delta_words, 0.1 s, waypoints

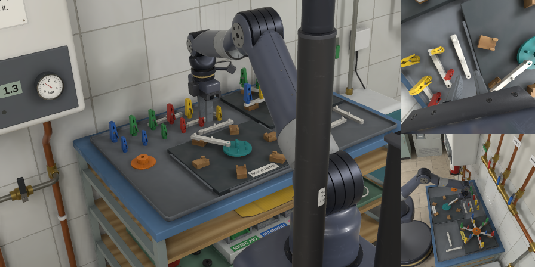R -26 709 1441, 0 100 -1, 50 0 -87, 28. Base. Camera 772, -3 47 88, 100 6 0

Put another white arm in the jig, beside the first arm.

R left 2 away 6 ccw 2 B500500500
